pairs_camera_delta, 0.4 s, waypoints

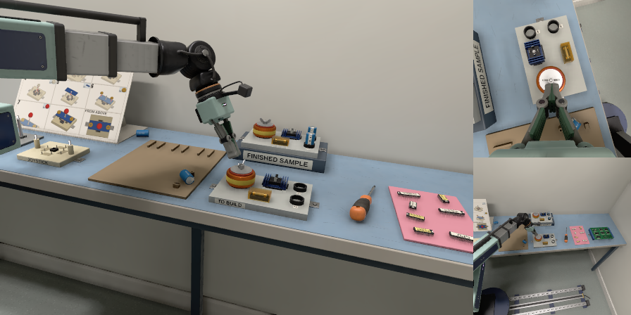R -8 -14 809, 37 92 12, -47 30 -83, 0. Base. Camera 388, 6 -92 -38

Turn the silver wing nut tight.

position x=+2 y=+3 z=+2 rotation rx=+13.9 ry=-8.7 rz=+23.5 | base forward=-1 left=+0 turn_left=+0.0
